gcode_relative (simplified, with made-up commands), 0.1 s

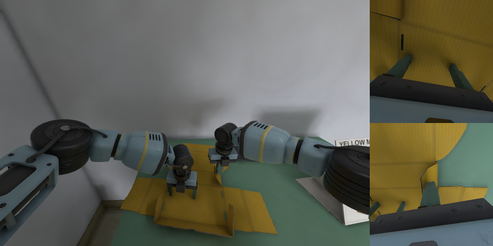R 609 -104 64, 0 1 -100, 16 -99 -1, 0. L 512 56 15, 0 0 -100, -2 -100 0, 90. Base. Camera 190 10 529, 88 10 -46, 11 -99 0

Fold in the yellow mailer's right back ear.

T1 G91 G1 X0.7 Y6.1 Z-8.5 A-0.1 B0.0 C7.1 S0.0
T2 G91 G1 X0.0 Y0.0 Z0.0 A0.0 B0.0 C0.0 S89.9
